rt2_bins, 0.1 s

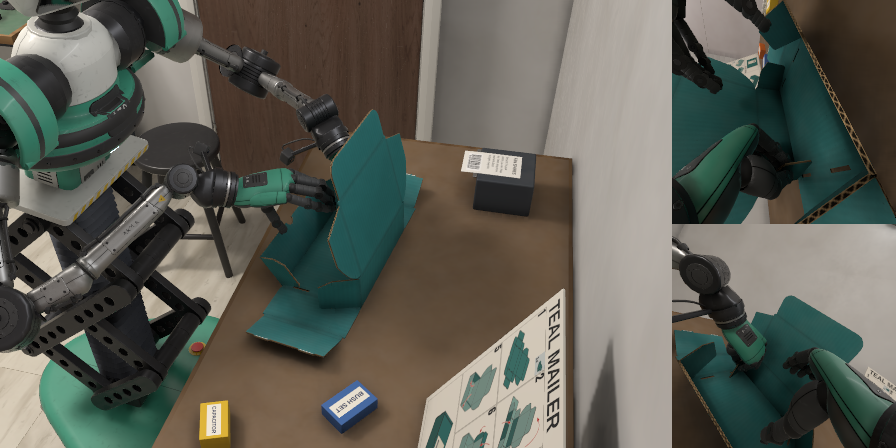R 486 -24 119, 48 29 -83, 75 35 56, 88, tips 15 -5 124, 21 98 125, 4 98 126, -12 99 122, -28 98 106. L 579 106 42, 61 19 -77, -31 95 -1, 0, tips 14 -38 123, 21 -49 125, 5 -51 124, -12 -52 120, -27 -49 109. Base. Camera 870 -901 861, -27 73 -63, 94 33 -2

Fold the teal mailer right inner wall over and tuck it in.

0 131 130 134 134 120 120 33 128 128 128 128 128 128 128 128 128 128 128 128 128 128 128 128 128 128 128 128 128 254 128 128 128 128 128 128 128 128 128 128 128 128 128 128 128 128 128 128
